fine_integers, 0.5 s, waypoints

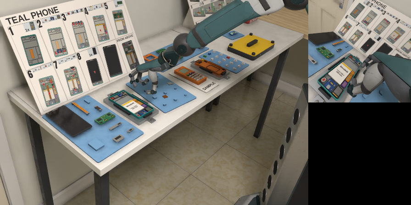R -10 -704 861, 20 -9 -98, -41 -91 0, 29, tips 24 19 109, 16 83 110, 6 43 77. Base. Camera 948 -515 1507, -81 -12 -58, -19 98 7
-1023,-70423,86136,30082,-6435,3367,2934,2366,1883,10939,1570,8297,11017,607,4335,7715,0,0,0

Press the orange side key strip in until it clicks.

-1025,-70426,86138,30081,-6429,3373,2868,5925,10280,7338,2643,14049,9963,439,14862,10650,1,0,-1
